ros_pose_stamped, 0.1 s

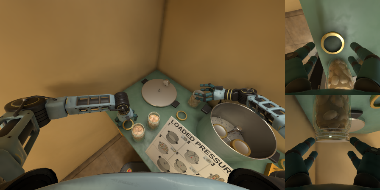R 557 -380 147, 53 68 -50, -79 62 0, 76, tips 18 -47 131, 19 46 131, -19 45 131, -19 -45 131. L 387 95 69, 0 0 -100, 53 -85 0, 77, tips 19 47 131, 19 -47 131, -19 -47 131, -19 47 131. Base. Head 0 53. Camera 128 -2 683, 60 0 -80, 0 -100 0
right_pose: {position: {x: 0.5571, y: -0.3804, z: 0.1468}, orientation: {x: -0.378, y: 0.780, z: 0.220, w: 0.448}}
right_gripper: {position: 0.0762}
right_thumb: {thumb_x: 0.0184, thumb_y: -0.0466, thumb_z: 0.1314}
right_index: {index_x: 0.0186, index_y: 0.0458, index_z: 0.1314}
right_middle: {middle_x: -0.0186, middle_y: 0.0455, middle_z: 0.1313}
right_ring: {ring_x: -0.0186, ring_y: -0.0454, ring_z: 0.1314}
left_pose: {position: {x: 0.3866, y: 0.0947, z: 0.0685}, orientation: {x: -0.962, y: -0.274, z: 0.001, w: 0.001}}
left_gripper: {position: 0.0772}
left_thumb: {thumb_x: 0.0190, thumb_y: 0.0469, thumb_z: 0.1312}
left_index: {index_x: 0.0186, index_y: -0.0465, index_z: 0.1311}
left_middle: {middle_x: -0.0186, middle_y: -0.0468, middle_z: 0.1309}
left_ring: {ring_x: -0.0186, ring_y: 0.0469, ring_z: 0.1310}
base: {forward: 0.0000, left: 0.0000, turn_left: 0.000}
head: {pan: 0.001, tilt: 0.924}

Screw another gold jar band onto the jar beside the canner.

right_pose: {position: {x: 0.5586, y: -0.3782, z: 0.1528}, orientation: {x: -0.389, y: 0.800, z: 0.200, w: 0.410}}
right_gripper: {position: 0.0761}
right_thumb: {thumb_x: 0.0184, thumb_y: -0.0462, thumb_z: 0.1314}
right_index: {index_x: 0.0186, index_y: 0.0458, index_z: 0.1313}
right_middle: {middle_x: -0.0186, middle_y: 0.0463, middle_z: 0.1313}
right_ring: {ring_x: -0.0186, ring_y: -0.0465, ring_z: 0.1313}
left_pose: {position: {x: 0.3864, y: 0.0947, z: 0.0686}, orientation: {x: -0.962, y: -0.274, z: 0.002, w: 0.001}}
left_gripper: {position: 0.0775}
left_thumb: {thumb_x: 0.0190, thumb_y: 0.0471, thumb_z: 0.1312}
left_index: {index_x: 0.0186, index_y: -0.0468, index_z: 0.1311}
left_middle: {middle_x: -0.0186, middle_y: -0.0470, middle_z: 0.1309}
left_ring: {ring_x: -0.0186, ring_y: 0.0472, ring_z: 0.1309}
base: {forward: -0.0001, left: 0.0000, turn_left: 0.000}
head: {pan: -0.001, tilt: 0.924}
